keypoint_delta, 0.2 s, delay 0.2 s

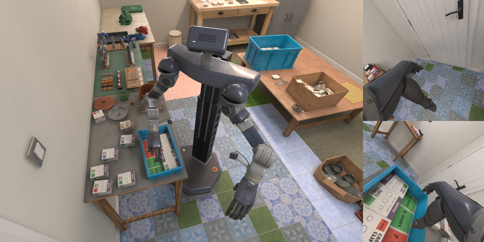R -140 957 599, -16 95 -28, 30 -22 -93, 88, tips 15 -5 124, 24 98 126, 6 98 126, -10 40 66, -21 39 59. L 225 806 278, -18 98 1, 40 7 91, 96, tips 15 12 123, 21 -106 124, 4 -106 125, -13 -107 122, -28 -104 102. Base. Camera 1070, 1 74 67, 100 -1 0

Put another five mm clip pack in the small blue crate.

R500499502499501503502499495t500500500i500500500m500500500l501500500 L500499502501500500501499500 B534518500
